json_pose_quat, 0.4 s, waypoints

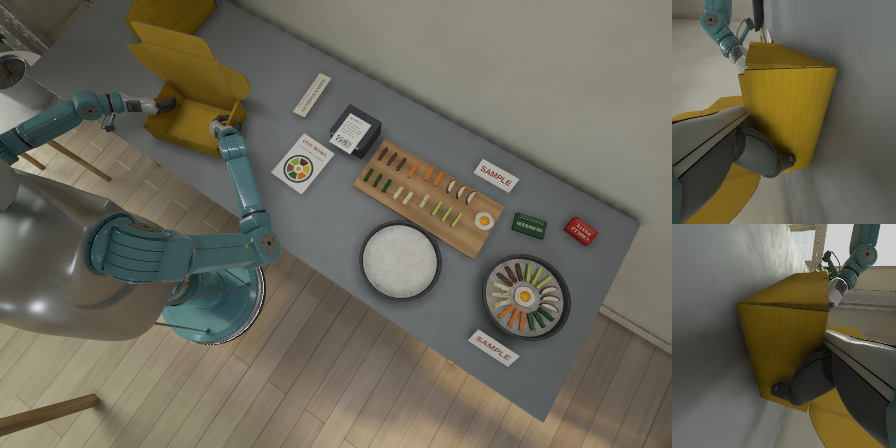R 532 -106 40, 75 0 -66, 3 100 3, 5, tips 12 33 124, 20 53 123, 1 52 126. L 543 143 44, 75 -6 -66, -2 99 -11, 15, tips 16 -42 122, 21 -72 125, 4 -70 124. Base. Camera 63 -655 1066, 24 12 -96, 31 -95 -5
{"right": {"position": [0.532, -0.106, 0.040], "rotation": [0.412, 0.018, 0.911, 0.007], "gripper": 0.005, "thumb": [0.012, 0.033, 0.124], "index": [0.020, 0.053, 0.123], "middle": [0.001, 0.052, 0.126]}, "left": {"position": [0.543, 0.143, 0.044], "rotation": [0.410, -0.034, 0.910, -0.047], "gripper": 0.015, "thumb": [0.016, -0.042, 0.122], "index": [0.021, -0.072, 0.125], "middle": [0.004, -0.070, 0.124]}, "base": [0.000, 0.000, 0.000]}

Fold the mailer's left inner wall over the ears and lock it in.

{"right": {"position": [0.535, -0.107, 0.039], "rotation": [0.424, 0.016, 0.906, 0.011], "gripper": 0.000, "thumb": [0.013, 0.052, 0.117], "index": [0.020, 0.052, 0.122], "middle": [0.006, 0.037, 0.117]}, "left": {"position": [0.541, 0.141, 0.038], "rotation": [0.419, -0.025, 0.905, -0.071], "gripper": 0.000, "thumb": [0.020, -0.071, 0.106], "index": [0.021, -0.058, 0.122], "middle": [0.004, -0.061, 0.121]}}
